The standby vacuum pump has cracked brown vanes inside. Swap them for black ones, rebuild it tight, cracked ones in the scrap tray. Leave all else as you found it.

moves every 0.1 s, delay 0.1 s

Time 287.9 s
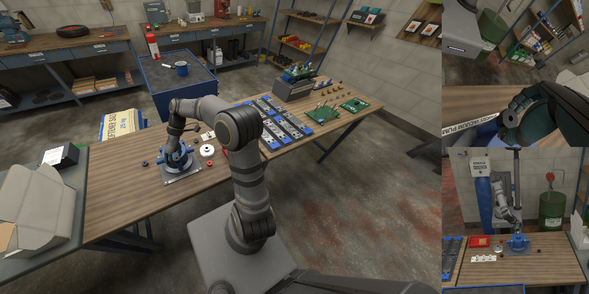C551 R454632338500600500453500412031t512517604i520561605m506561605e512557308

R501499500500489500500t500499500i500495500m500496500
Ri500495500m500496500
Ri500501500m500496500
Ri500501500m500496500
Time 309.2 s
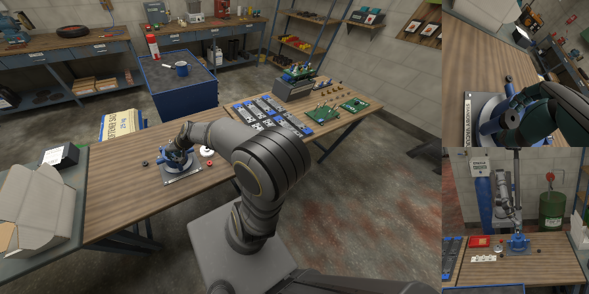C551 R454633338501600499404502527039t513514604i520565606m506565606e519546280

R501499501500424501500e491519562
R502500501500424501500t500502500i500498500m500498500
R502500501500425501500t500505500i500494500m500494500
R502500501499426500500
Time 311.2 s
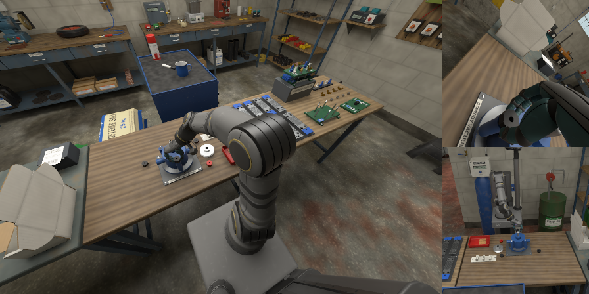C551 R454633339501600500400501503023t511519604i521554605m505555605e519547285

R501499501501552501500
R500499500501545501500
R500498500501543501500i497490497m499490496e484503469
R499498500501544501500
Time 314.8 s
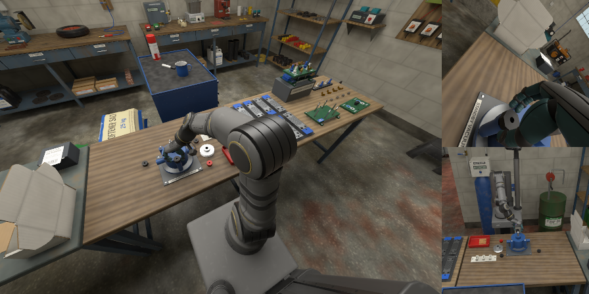C551 R454633338501600500400501495039t512514604i520564605m506565605e518548289

R502500501500424501500t501505500i500495500m500495500
R502500501499426500500
R502500501499444500500t500505500i500495500m500495500
R501500501499467499500t500499500i500495500m500495500
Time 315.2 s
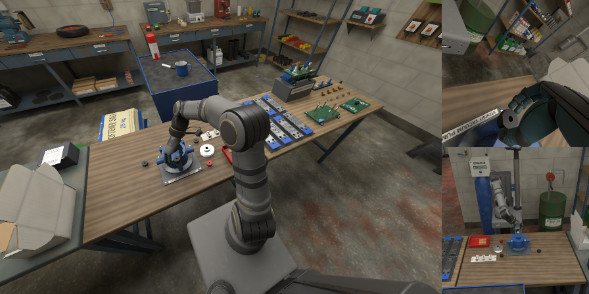C551 R454633338500600501447500415032t513517604i520561605m506561605e514556308

R501499500i500495500m500495500
Ri500495500m500495500
Ri500499500m500495500
Rt500502500i500499500m500499500
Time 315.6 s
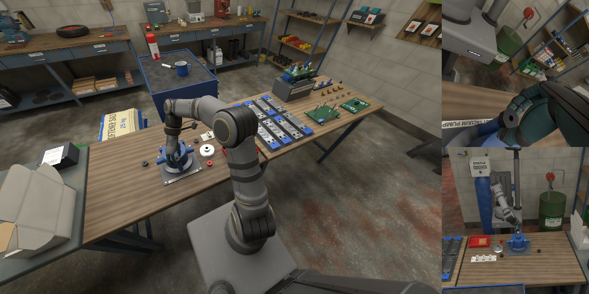C551 R454633339500600500474500403027t513516604i520556606m506556605e511560313

R501500501500509500500t500511498i499495498m500496498
R500500501501531500500t502522494i498489496m499491495
R500499501501553500500t503528491i498485495m499487494
R500499501500568501500t503527491
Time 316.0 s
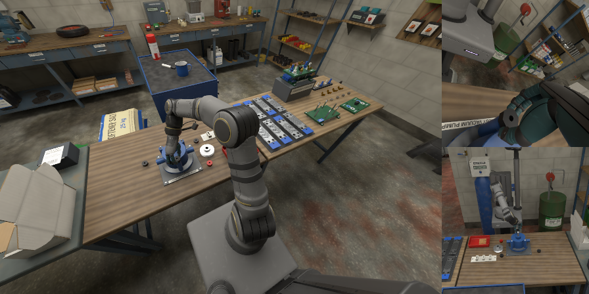C551 R454633338501600500469500405024t512518604i520555605m506555605e512559312

R501499501500574501500t503528490i498485495m500487495
R501499501500575501500t504532487i497484494m500487494
R501499500500576500500m499486494
R501499500500576500500t506532487
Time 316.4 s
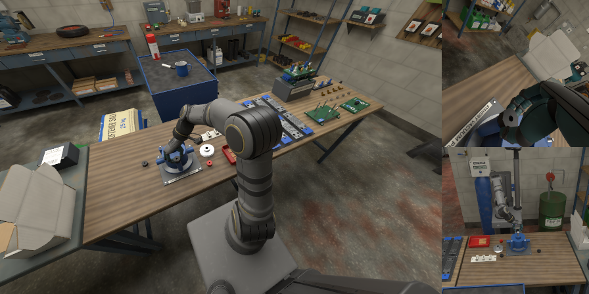C551 R454633339500600500409500459022t511519604i520554605m506554605e518550296

R501499500500572500500
R501499500500562501500
R501499500500552501500
R500499500500546501500
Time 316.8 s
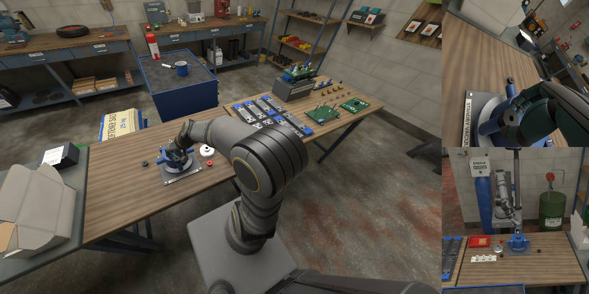C551 R454633339501600500408501538021t511520604i519555605m504554605e520546278

R500498499500544501500e485502470
R499498499501544501500t505530488i498482493
R499498499501544500500
R499498500501549500500
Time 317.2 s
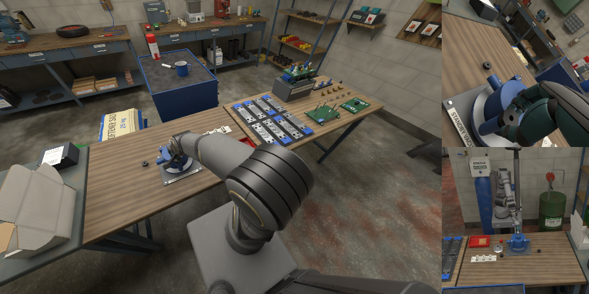C551 R454633339500600499438500579021t511521604i520555605m504554605e517546268

R500499500500559499500
R500499500500568499500t509530488m500484492
R500500500499574499500
R500500500500569500500
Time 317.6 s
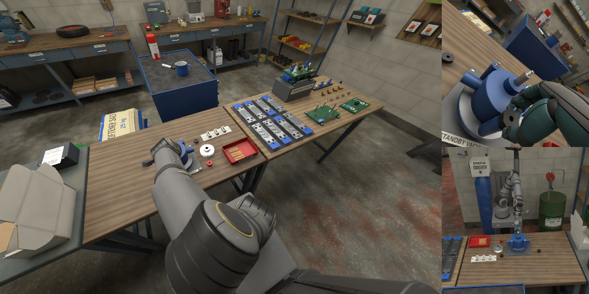C551 R455633339500600500496500600021t509521604i521554605m505555605e497556251

R499500499500554500500
R499499499500539499500
R499499499499530500500t510531488
R500499500499526500500
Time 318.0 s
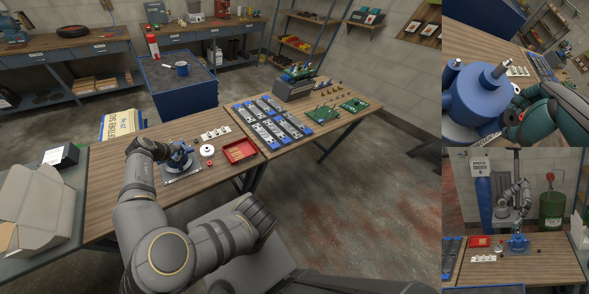C551 R455633339500600501558500581021t509521604i521554605m506555605e479572248

R500499500499525500500
R499499500500525500500t512531487
R499499500500525500500
R500499500500522500500
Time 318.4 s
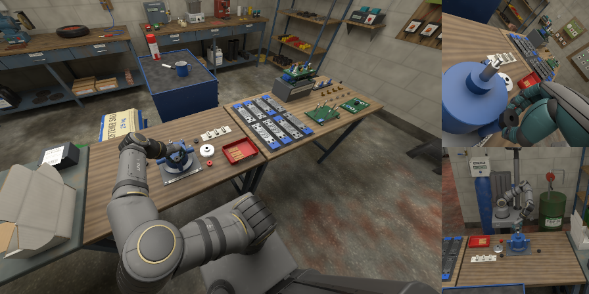C551 R455633339500600500579500562021t508521604i521554605m506555605e473577252

hold
R501499498499507500500t508530488m498481492
hold
hold
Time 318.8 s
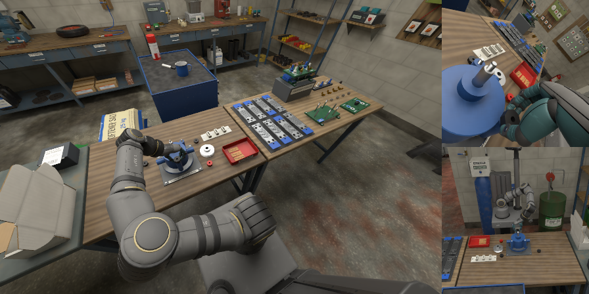C551 R455633339500600501589499546020t513521604i521553605m505556605e470580256

hold
R501499498499507500500
R501499498499513500500
R501499498500517500500
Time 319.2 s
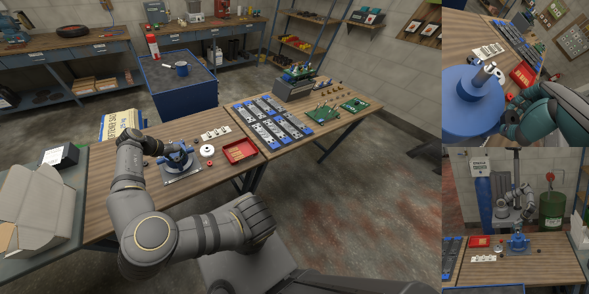C551 R455633339500600500590500544020t513522604i521553605m503556605e470580256

R501499498500518501500
R501499498500514500500
hold
R500499497499504500500
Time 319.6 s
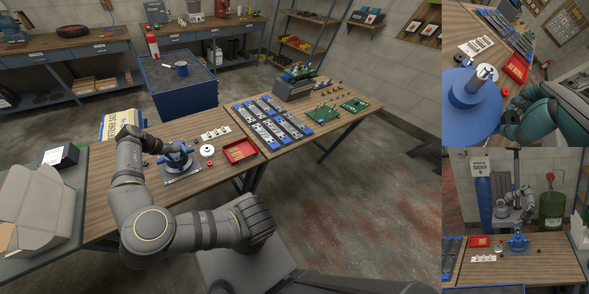C551 R455633339500600501596500528020t513521604i521552605m503556605e468582260

hold
hold
hold
R500499497499505501500
R500499497499509501500
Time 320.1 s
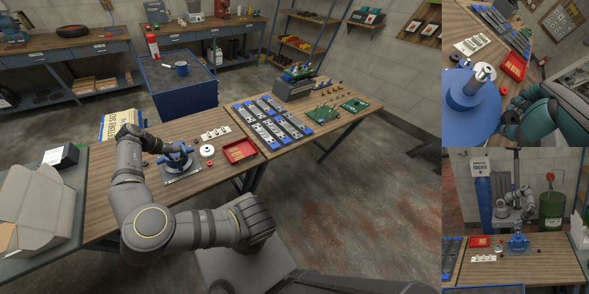C551 R455633339500600501597499525020t513521604i521552605m503556606e467582261

R500499498500512500500
R501499498500512500500
R501499498500509500500
Rt508529488i495483494m502481491
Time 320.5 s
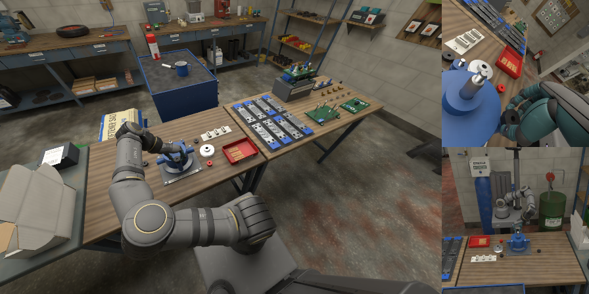C551 R454633339500600501599500515020t512522604i522553605m502556606e466583263

hold
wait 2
Rt505516496i498491497m502489496
Rt501500500i501500500m500499500
Rt500499500i500501500m500501500
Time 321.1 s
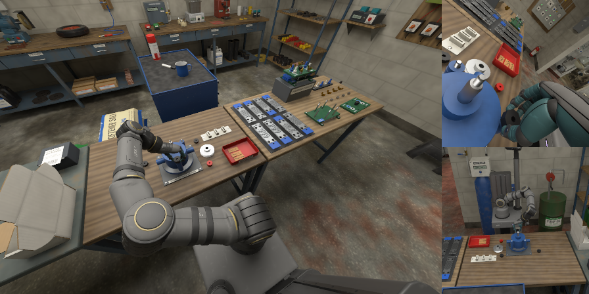C551 R455633339500600501599500511020t510521604i521553605m502556606e466584264

Rt500499500i499502500m499502500
Rt500499500i499502500m499502500
Rt500498500m499503500
Rt501493500i499508500m501508500
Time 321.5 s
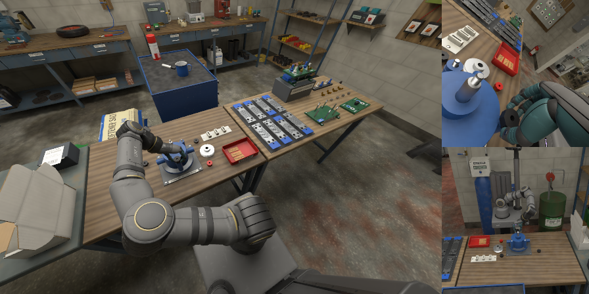C551 R455633339500600501600500510025t510519604i522557606m502557606e466584264

Rt502493500i499510499m503507499
Rt502495500i499509499
Ri499503499
Rt501500500m501501500
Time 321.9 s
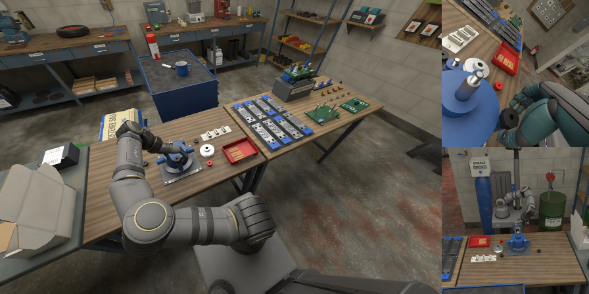C551 R455633339500600500599500510040t512513604i520566605m504565605e466584264

Ri500499500
R500492501m501500500
R500478502
R499463510500497500500
R496453524499493500500
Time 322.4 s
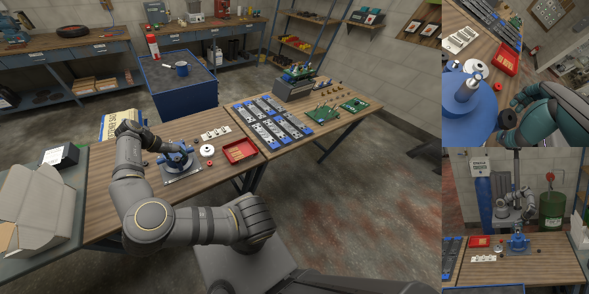C551 R454631339500600501599500510040t512513604i520566605m505566605e466583264

R492455543500487500500
R488468561500481500500
R488486573500475500500
R490503580500471500500
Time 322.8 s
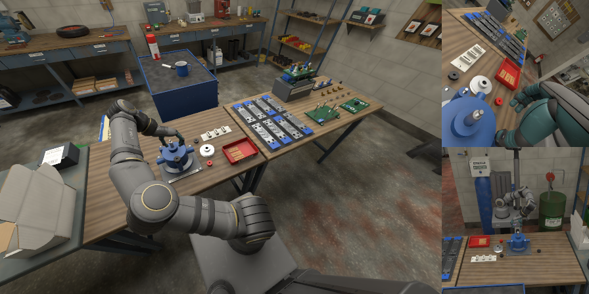C551 R452617350500600500598500522040t512513604i520566605m505566605e467580275

R496520580500467501500
R504534576500463501500
R515546565501461501500
R526556552501459501500
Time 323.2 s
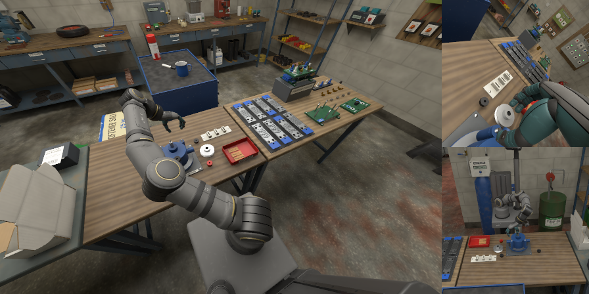C551 R450621375500600499584500554040t513513604i520566605m505566605e468584291

R535562536501461501500
R540563521501464500500
R537556510501471500500
R528545503501480500500
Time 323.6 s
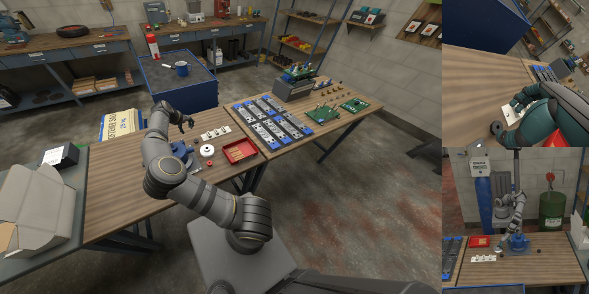C551 R459639389500600499553501585040t513513604i520566605m505566605e468582291

R518531500501488500500
R509518499
hold
R502502500
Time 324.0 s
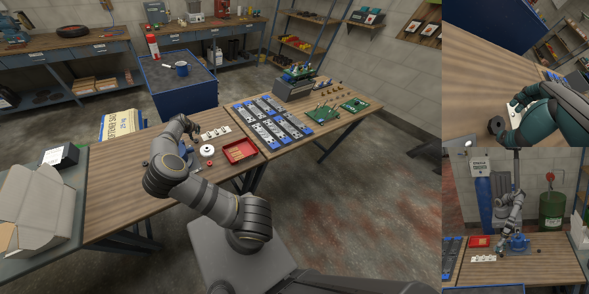C551 R466651390500600500537500593040t513513604i520566605m505566605e470580291

hold
hold
R501510500e500502503
R500519500500501500500e498507505
R500523500
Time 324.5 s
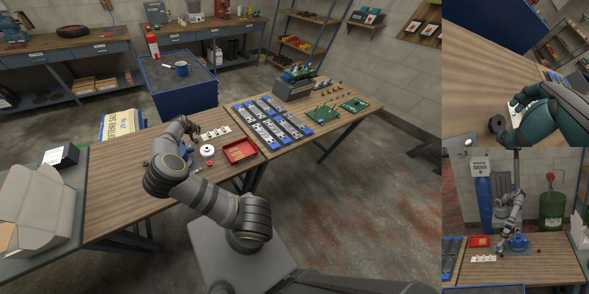C551 R466652390500600500536500593040t513513604i520566605m505566605e470580291

R500520501t500503500i500498500m500497500
R501514500t500505500i500495500m500495500
R501508500
Rt500504500i500496500m500495500
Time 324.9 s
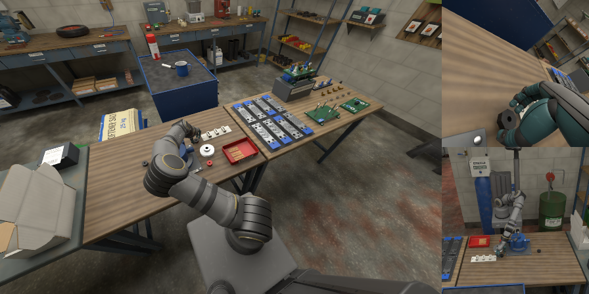C551 R466659390500600500537500593036t513515604i520564605m505563605e469582293

Rt500503500i500496500m500495500
Rt500503500i500496500m500495500
Rt500503500i500496500m500495500
Rt500499500i500496500m500501500
